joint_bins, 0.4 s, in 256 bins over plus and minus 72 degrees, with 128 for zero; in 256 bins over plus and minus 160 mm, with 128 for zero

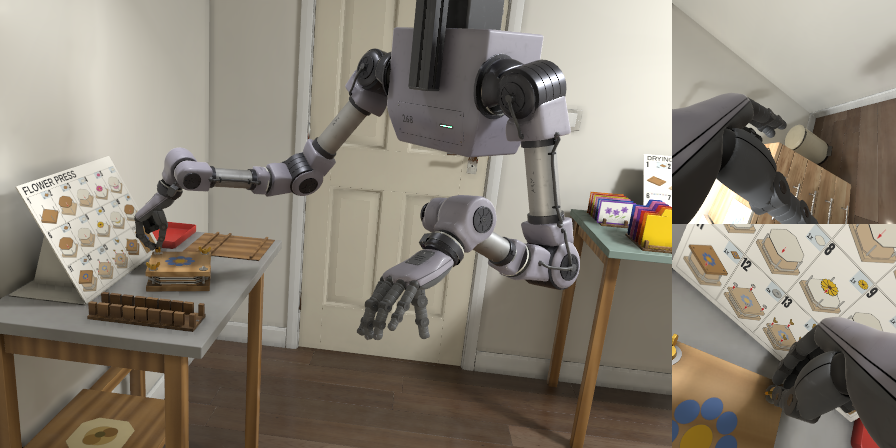R joints 14 30 81 16 -75 33, 505 -522 80, -16 12 -98, 79 -59 -20, 2, tips 15 41 122, 21 57 124, 5 59 124, -11 40 62, -27 37 56. L joints -14 11 133 0 -69 0, 419 324 179, 23 18 -96, -97 9 -22, 96, tips 15 12 123, 26 -105 124, 5 -106 125, -16 -106 122, -40 -102 103. Torso joints 545. Base. Camera 1037 986 606, -57 -77 -28, -81 58 6

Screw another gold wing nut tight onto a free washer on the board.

142 116 111 97 104 200 13 128 125 129 128 130 129 128 129 129 128 129 127 128 129 127 128 128 128 128 128 128 255 128 128 128 128 128 128 128 128 128 128 128 128 128 128 128 128 128 128 128
